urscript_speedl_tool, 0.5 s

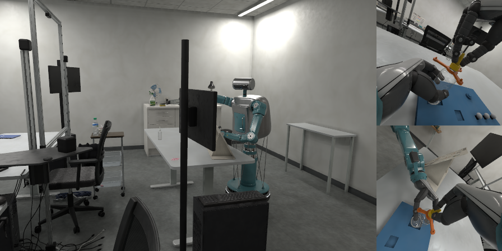R 173 484 2642, 0 100 1, 4 1 -100, 1, tips 14 34 124, 17 55 126, 7 45 63. L 174 568 2643, -39 34 86, 91 0 42, 27, tips 15 -26 124, 24 -68 125, 6 -68 125. Base. Camera 626, 0 17 99, 100 -1 0

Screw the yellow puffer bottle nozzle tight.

speedl(in_tool([0.001, -0.002, 0.003, 0.02, 0.00, 1.08]), a=5) # right
rq_move(255) # right
set_thumb([0.003, -0.005, 0.002]) # right
set_index([-0.002, 0.009, 0.003]) # right
set_middle([0.000, 0.000, 0.000]) # right
speedl(in_tool([0.000, 0.000, 0.000, 0.00, 0.00, 0.00]), a=5) # left
rq_move(223) # left
set_thumb([0.000, 0.000, 0.000]) # left
set_index([0.000, 0.000, 0.000]) # left
set_middle([0.000, 0.000, 0.000]) # left
set_base([0.000, 0.000, 0.000])
